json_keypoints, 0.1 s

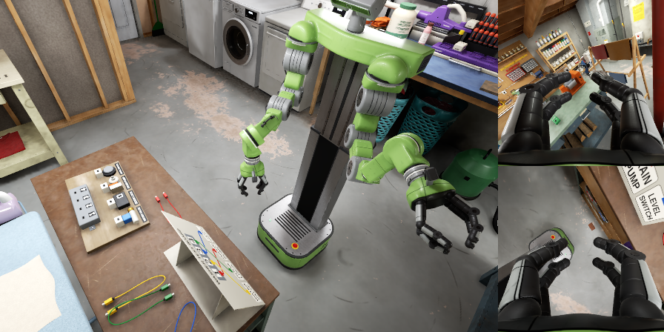R 529 59 218, 3 14 -99, 86 -51 -5, 38, tips 18 -27 146, 18 27 147, -18 27 147, -18 -27 147. L 495 643 602, 54 83 -11, 71 -52 -47, 29, tips 18 23 147, 18 -23 146, -18 -23 146, -18 23 146. Base. Camera 1019 577 1078, -47 -52 -71, -78 62 6
{"right": {"points": [525.5, 42.3, 337.0, 504.0, 73.9, 219.6, 553.7, 44.5, 216.9], "thumb": [18.4, -26.9, 146.5], "index": [18.4, 26.8, 146.7], "middle": [-18.4, 26.7, 146.7], "ring": [-18.4, -26.7, 146.7]}, "left": {"points": [429.6, 542.5, 614.7, 512.1, 629.7, 590.2, 477.1, 655.5, 613.5], "thumb": [18.4, 22.8, 146.7], "index": [18.4, -22.6, 146.3], "middle": [-18.4, -22.6, 146.3], "ring": [-18.4, 22.6, 146.2]}, "base": [0.0, 0.0, 0.000]}

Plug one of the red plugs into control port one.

{"right": {"points": [528.9, 30.9, 348.8, 506.1, 50.2, 229.0, 554.8, 19.3, 228.7], "thumb": [18.4, -27.6, 146.5], "index": [18.4, 26.9, 146.8], "middle": [-18.4, 26.9, 146.8], "ring": [-18.4, -26.9, 146.8]}, "left": {"points": [429.8, 542.3, 615.2, 512.3, 629.5, 590.7, 477.2, 655.3, 614.1], "thumb": [18.4, 23.5, 147.0], "index": [18.4, -22.9, 146.3], "middle": [-18.4, -22.9, 146.3], "ring": [-18.4, 22.9, 146.3]}}
